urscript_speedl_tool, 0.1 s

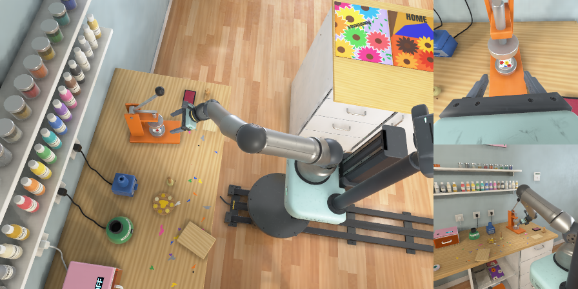R -94 1336 682, -77 64 -1, -2 0 100, 79. Base. Camera 2221, 7 91 40, 100 -8 0

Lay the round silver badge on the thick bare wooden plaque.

speedl(in_tool([-0.029, 0.001, 0.041, -0.05, 0.13, -0.03]), a=5)
rq_move(72)
set_base([0.000, 0.000, 0.00])
